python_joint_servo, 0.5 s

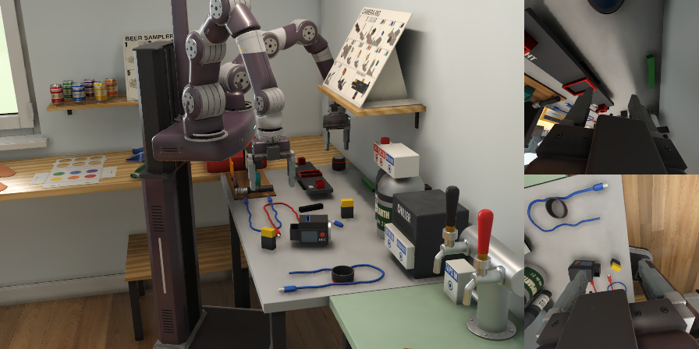R joints 38 10 25 120 0 25 31, 292 -367 233, 0 0 -100, -93 -35 0, 94. L joints 38 48 19 88 30 46 15, 401 354 132, 2 -44 -90, 98 -19 11, 66. Torso joints 740. Base. Camera 596 -1877 766, -20 93 -31, 98 20 -4
right.servo_j([0.659, 0.179, 0.444, 2.091, 0.002, 0.433, 0.547])
right.gripper.move(0.094)
left.servo_j([0.666, 0.834, 0.326, 1.531, 0.525, 0.801, 0.254])
left.gripper.move(0.066)
torso.move(0.740)
base.move(0.000, 0.000, 0.000)

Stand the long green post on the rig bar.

right.servo_j([0.660, 0.178, 0.444, 2.092, 0.002, 0.432, 0.546])
left.servo_j([0.592, 1.146, 0.278, 1.255, 0.889, 0.865, 0.576])
